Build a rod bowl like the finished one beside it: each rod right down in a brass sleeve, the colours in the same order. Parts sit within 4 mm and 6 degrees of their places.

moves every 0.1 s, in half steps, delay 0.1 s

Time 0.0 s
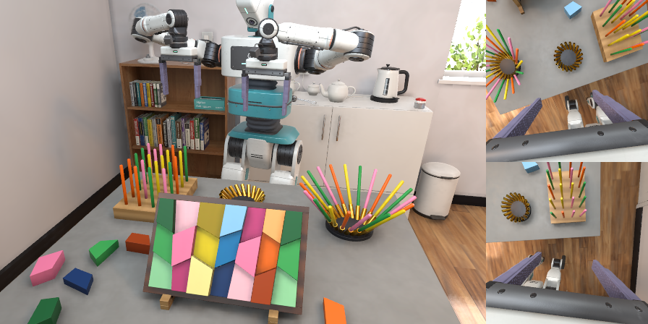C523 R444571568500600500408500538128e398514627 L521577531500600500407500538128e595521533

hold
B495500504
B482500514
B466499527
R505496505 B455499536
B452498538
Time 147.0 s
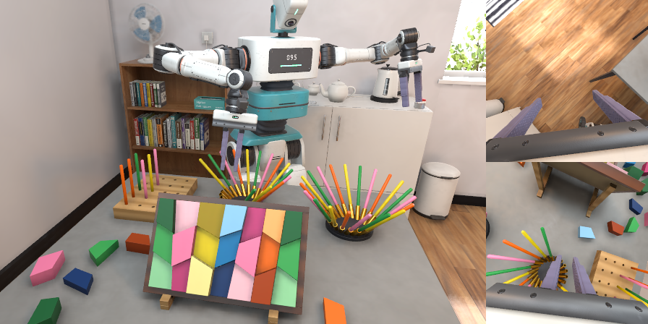C523 R486607485487596476401488506027e431535546 L679582592518597481427500431128e670540676

R406466552483534502500
R404470552483534502500
R402472554485534505500
R402476554485534505500
R402482554483534502500e464542594
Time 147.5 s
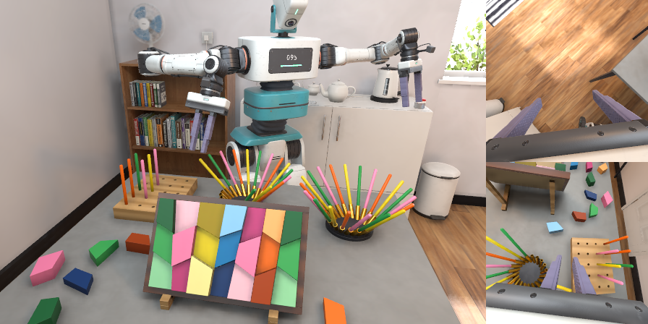C523 R461598499476591466408490538027e415543569 L679582592518597481427500431128e670540676

R399488555483534502500e471550600
R399492555485532503500e478546604
R400502553485530503500e491544605
R402516554487528503500e498540610
R420528545489524504500e503530595
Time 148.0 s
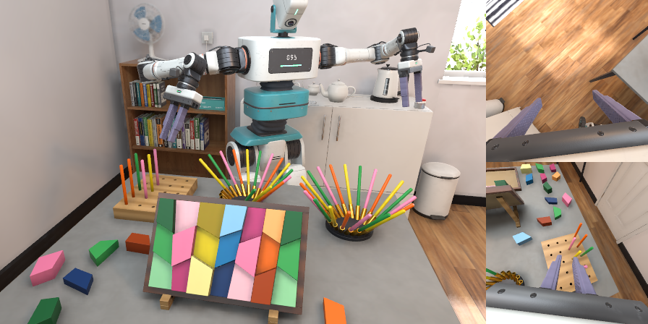C523 R434596514464585461424497564027e410556599 L679582592518597481427500431128e670540676

R448536529491518504500e507518561
R475530513495510503500e503506531
R491516504
R498504502500502500500
hold
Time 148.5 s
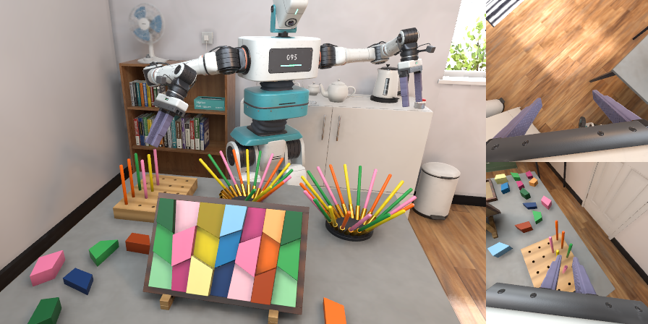C523 R424603519458582460431500573027e411558608 L679582591518597481427500431128e670540676

hold
R500540500
R500576500e500500508
R500572500e501504506
R500546500e500500502
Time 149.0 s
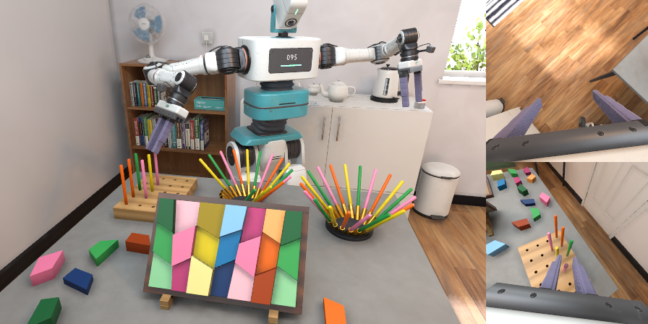C523 R424613519458582461432500573027e411558609 L679582592518597481427500431128e670540676

R502522500e500500502
R502508500
hold
R500500500500500500472
hold
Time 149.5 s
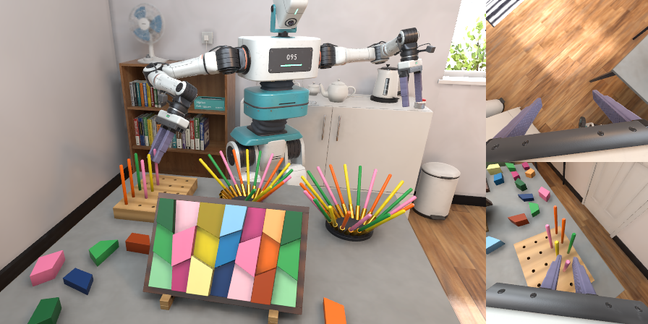C523 R424617519458582461432500573027e411558609 L679582592518597481427500431128e670540676

hold
hold
hold
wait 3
R500486500
R500470500
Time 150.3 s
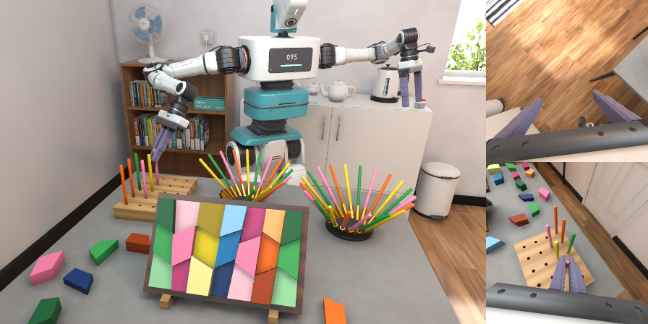C523 R424617519458582461432500573008e411558609 L679582592518597481427500431128e670540676

R500450500
R503436497502498498500e500504490
R522432483507492497500e497500458
R547436466513486497500e491484422
R565448449517482496500e497468388
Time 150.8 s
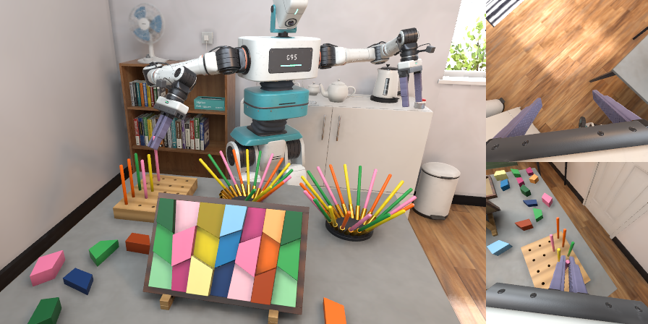C523 R427602517461584462429499570008e410556600 L679582592518597481428500431128e670540676

R577460440520480492500
R581470434520478492500
R581478432520476492500
R581486430520476492500
R581490430520476492500
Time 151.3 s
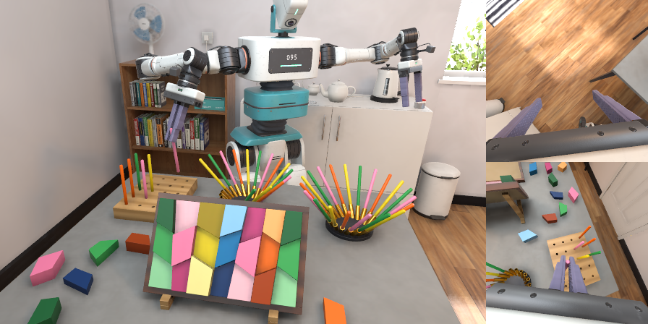C523 R448593500473592472416491553008e416542569 L679582592518597481427500431128e670540675

R582496428518476492500
R582502428518476492500
R580508430518476492500e568460417
R578512429518478492500e575460425
R578516429518478492500e584472427
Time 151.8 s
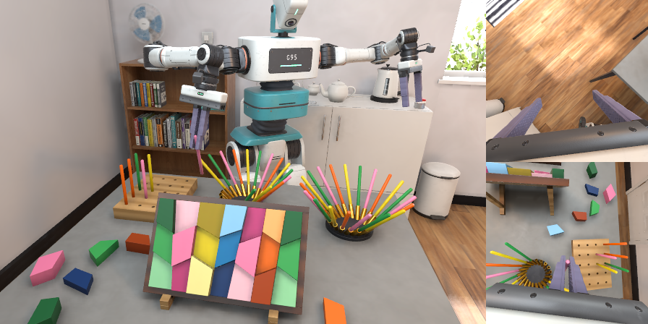C523 R470593481484598487406489531008e434531544 L679582591518597481427500431128e670540676

R576524429518478492500
R575534433516480493500
R570544436514480493500
R564556445513482495500
R553568457513484495500
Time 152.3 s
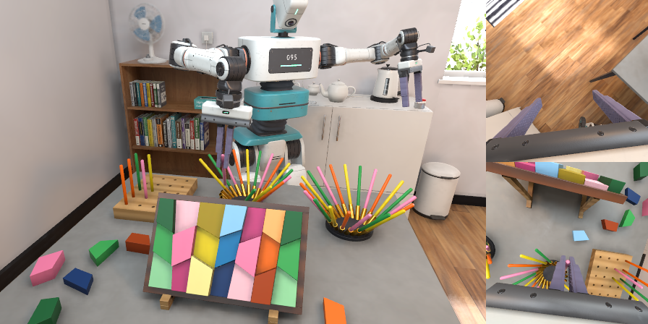C523 R491602463493600502401493511008e463533527 L679582592518597481428500431128e670540676

R534566475509486496500
R516554491507490497500
R504530501
R500510502500498500500
hold
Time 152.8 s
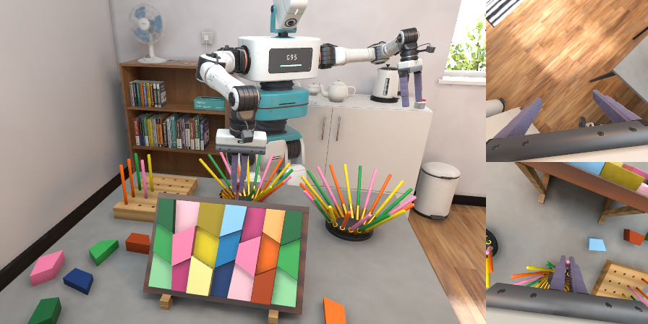C523 R498615459495599509400495501008e475540523 L679582591518597481427500431128e670540676

hold
R497506503
R496512509
R495514511
R497512512
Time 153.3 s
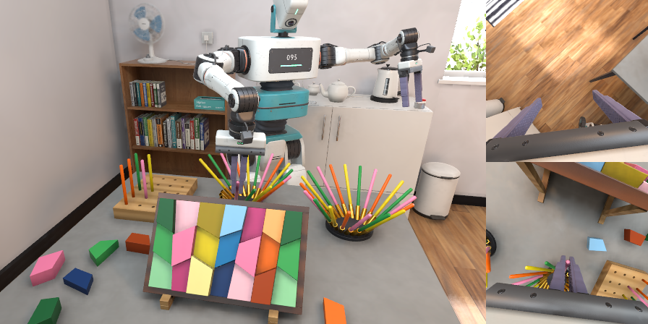C523 R497616460495600508400495501008e472540524 L679582592518597481427500431128e670540676

R499514512
R499516512
R498522518
R499528524
R497524522
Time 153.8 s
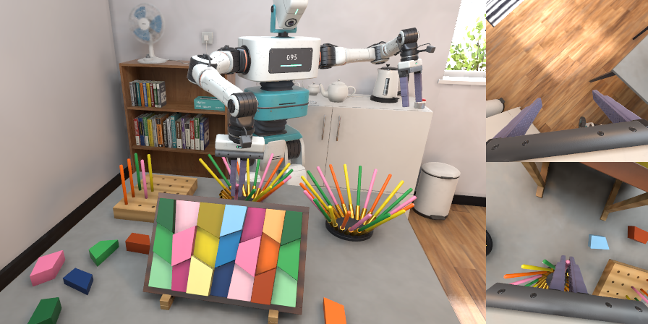C523 R497621465495600508400495501008e466542525 L679582592518597481427500431128e670540676

R498518516
R500510510
hold
hold
R500500502500500500519
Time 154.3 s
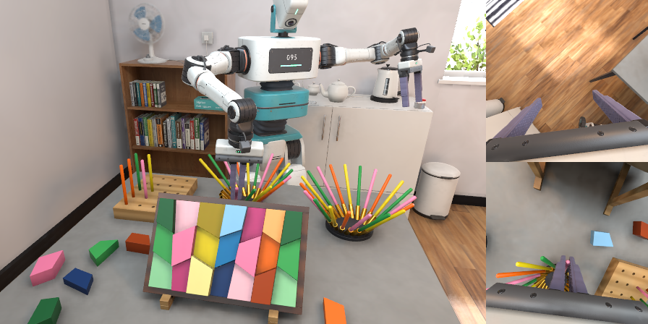C523 R497624467495600508400495501008e464542526 L679582592518597481427500431128e670540676

hold
hold
hold
hold
hold
R500496502
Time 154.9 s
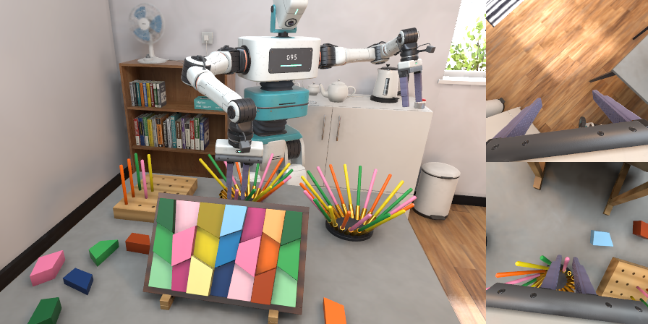C523 R497624468495600508400495501027e464542526 L679582592518597481427500431128e670540676

R500480510
R493458521496502501500
R466444531487504501500
R435440534481506502500
R417444532477510501500
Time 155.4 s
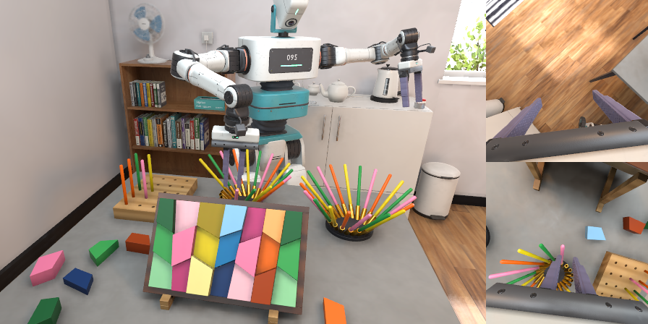C523 R490613474494600499400494504027e448536533 L679582592518597481427500431128e670540676

R411452531475510502500
R407458530473510502500
R405460530473510502500
R403464529473510502500
R402470527470512504500
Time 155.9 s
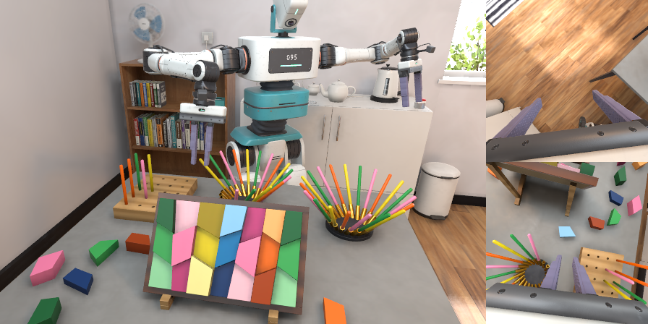C523 R464601482492596474401496515027e422539557 L679582592518597481427500431128e670540676

R400474526470512504500
R397476528472510504500
R395480527475510502500e467548609
R395486527475510502500
R397494528479508501500
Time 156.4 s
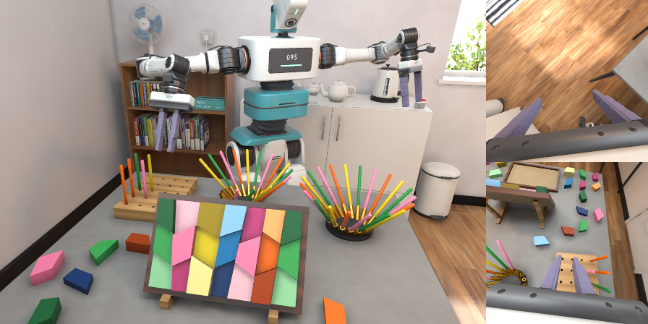C523 R436595489486586451403499526027e410550587 L679582592518597481427500431128e670540676

R395500529485506503500
R397512528e501528576
R404524525498502502500e505524559
R432534519e505518540
R462536512
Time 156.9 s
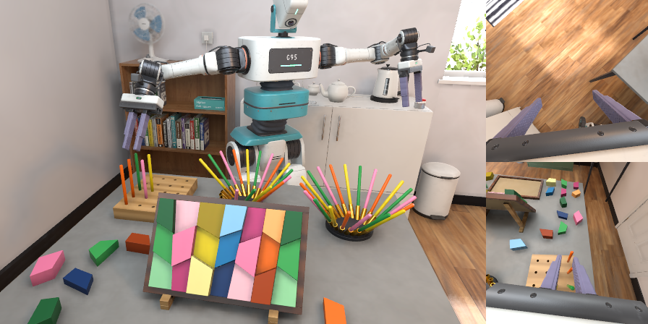C523 R411600496484582445404500529027e411557606 L679582592518597481427500431128e670540676

R485524505
hold
hold
hold
R500538498
R500576498e502506502
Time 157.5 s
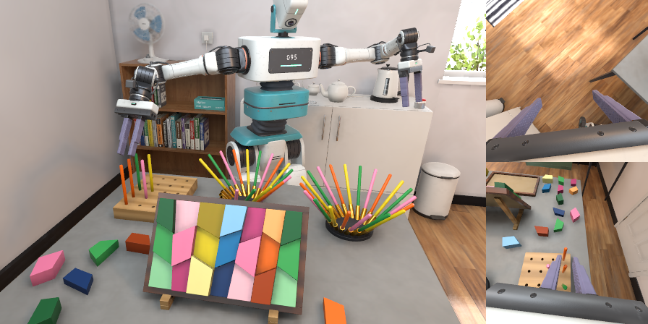C523 R409603496483582445404500529027e411557607 L679582592518597481427500431128e670540676

R500572500e503512505
R500546500
R502522502
R502508502
hold
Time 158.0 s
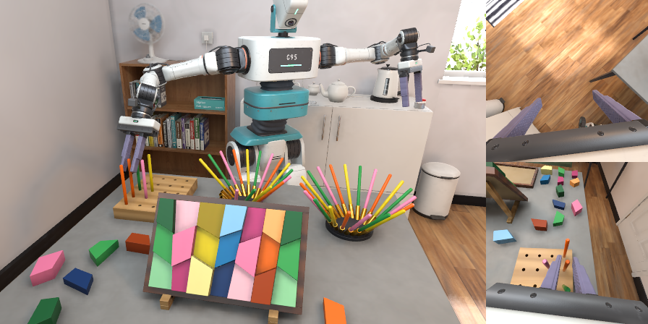C523 R409617496483582445404500529027e411559608 L679582591518597481427500431128e670540676

R500500500500500500472
hold
hold
hold
hold
hold
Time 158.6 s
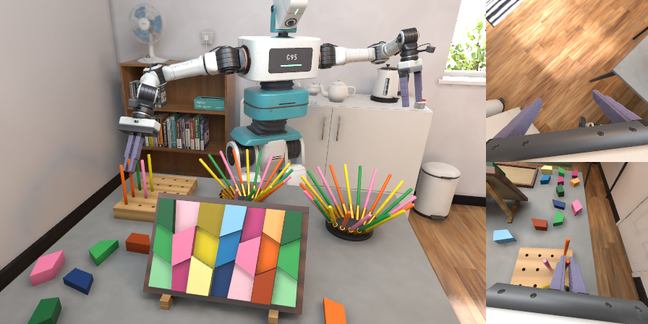C523 R409617496483582445404500529008e411559608 L679582592518597481427500431128e670540676

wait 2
R500486500
R500470500
R500450500e498494498
R503436497e498494491
R521434478e496494472
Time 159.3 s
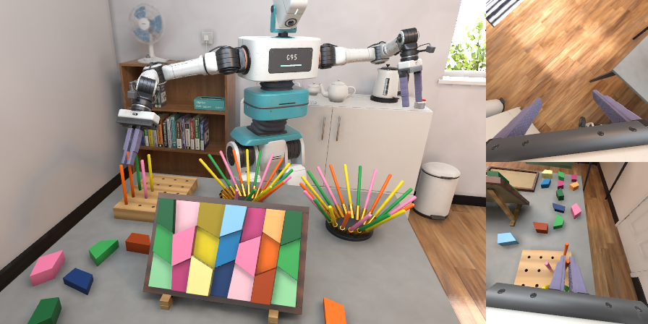C523 R410607496483582445404500529008e411557607 L679582592518597481427500431128e670540676

R544444461
R565456447500500500500
R578468444
R581478441509500498500
R580486438515500495500
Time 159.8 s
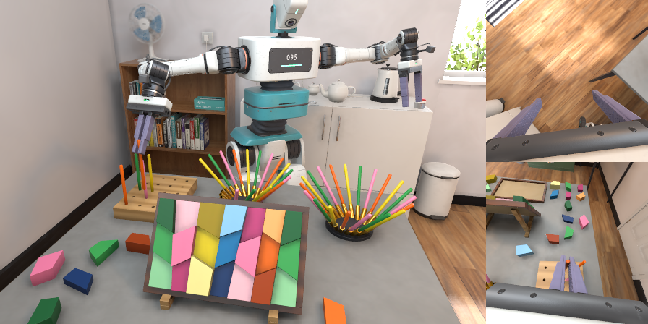C523 R427596483484583447404500529008e410550587 L679582592518597481427500431128e670540676

R580494436522500493500
R581500441524500493500
R585504443527498492500
R588510448528498492500
R590518455530500493500e579460395
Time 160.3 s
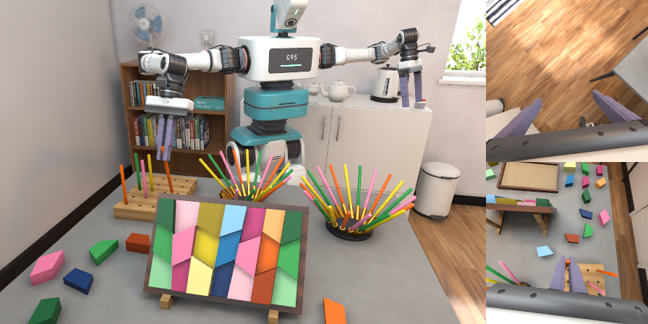C523 R449597467490595469404499528008e423537555 L679582592518597481427500431128e670540676

R591526461530500493500e590464403
R593532468529500490500
R593540478531500491500
R592548492530500493500
R585552503526500494500
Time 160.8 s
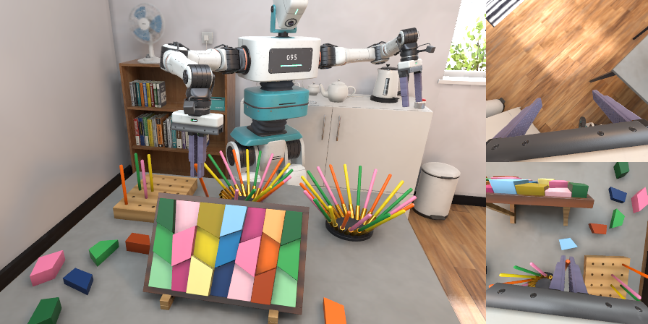C523 R475606460498600499404498528008e451534532 L679582592518597481428500431128e670540676

R563548512518500494500
R536536514512500494500
R515518507507500497500
R503506503
hold
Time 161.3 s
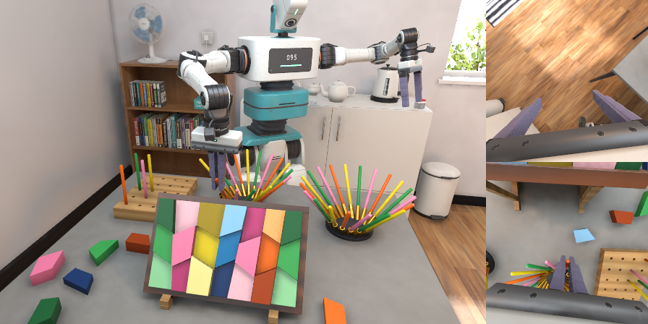C523 R484614463501600510404498528008e461539527 L679582591518597481427500431128e670540676

hold
hold
hold
R502512509
R504522519
R504522519
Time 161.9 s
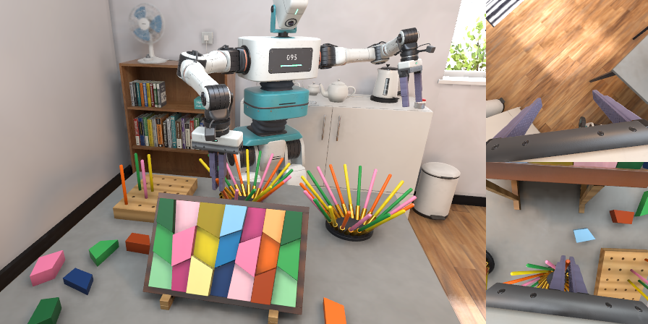C523 R485616464500600509404498528008e458539528 L679582592518597481427500431128e670540676

R503518515
R504522517
R505528524
R505526522
R504520517
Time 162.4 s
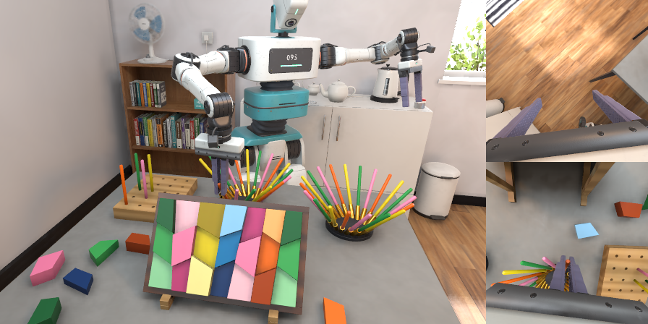C523 R486623469501600509404498528008e454541530 L679582592518597481427500431128e670540676

hold
hold
R500502502
hold
R500502502500500500519
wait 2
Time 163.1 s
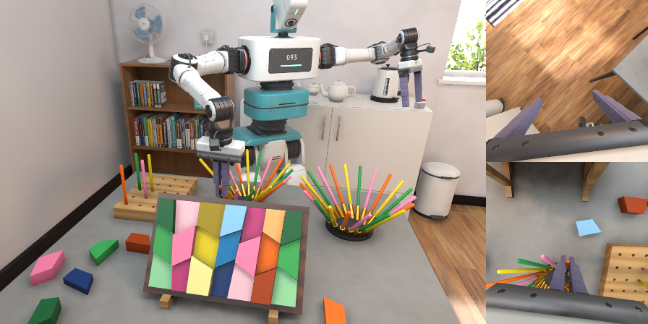C523 R486624471501600509404498528008e453541530 L679582592518597481427500431128e670540676

hold
hold
hold
R502496500
R504478511
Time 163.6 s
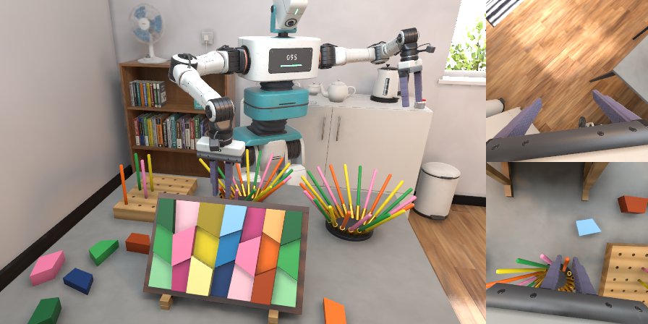C523 R486625471501600509404498528027e453541530 L679582592518597481427500431128e670540676

R501458521498500502500
R478444532489500502500
R454438541483500504500
R434440545480502506500
R427446543478500505500
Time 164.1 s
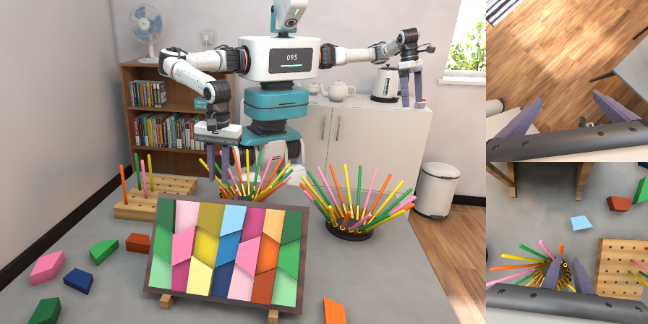C523 R480612479498600499404498528027e435536542 L679582592518597481427500431128e670540675

R423454542478500505500
R420458543478500507500
R416462543478500507500
R415468542476500507500
R413474542478500507500
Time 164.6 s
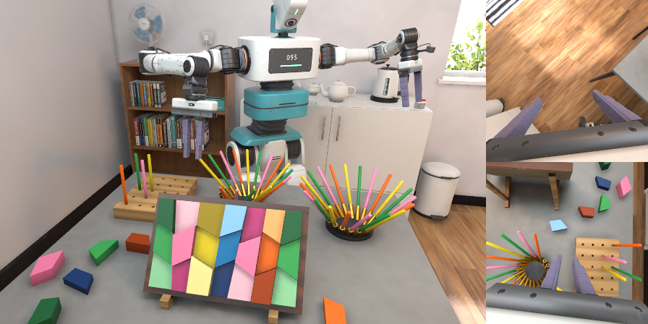C523 R458600490493597477404500529027e416542568 L679582592518597481427500431128e670540676

R412480544480500508500e465550607
R410486543480500506500
R410496543485500505500
R410512543491500502500
R419526541e503530579
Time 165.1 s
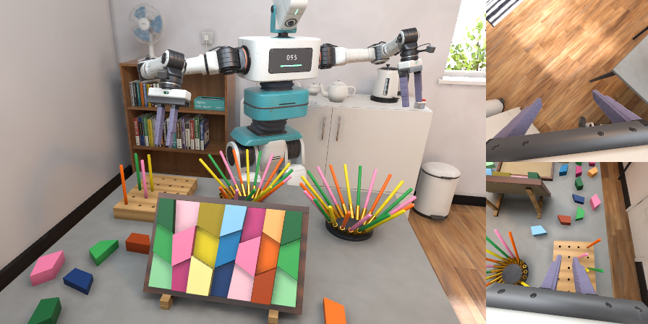C523 R434596502488591459404500528027e410554597 L679582592518597481427500431128e670540676

R442534528e505522552
R470536514e504512528
R488524506e502502511
Re502502502
R500500502
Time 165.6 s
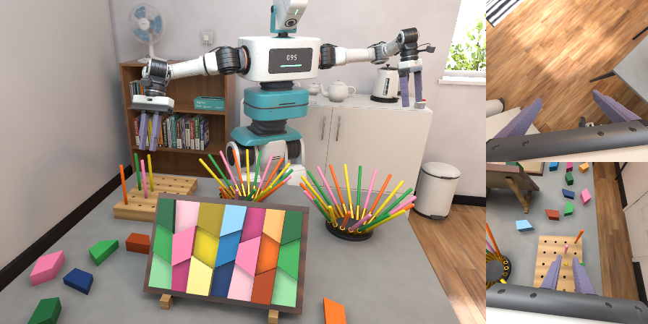C523 R423603507488591459404501528027e411558605 L679582591518597481427500431128e670540675

hold
R500508500
R500540500
R500572500e502506509
R500568500e503508507
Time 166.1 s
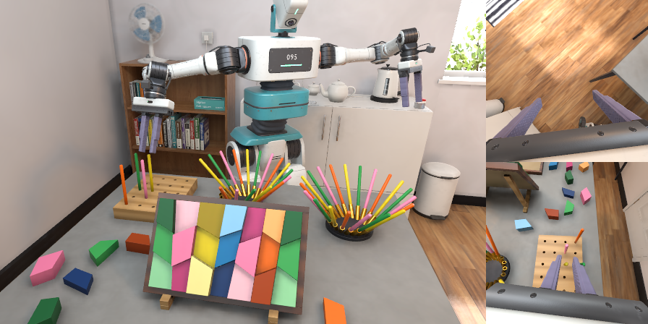C523 R423609507488591459404500529027e411558607 L679582592518597481427500431128e670540676

R500546498e502504502
R500522500
R500508502
hold
R500500500500500500472
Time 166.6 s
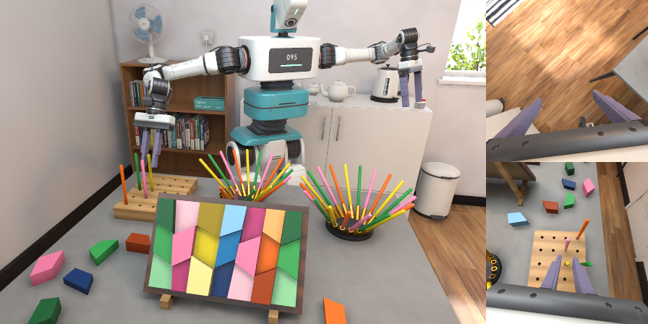C523 R423618507488590459404501529027e411559607 L679582592518597481427500431128e670540676

hold
hold
hold
hold
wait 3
R500486500
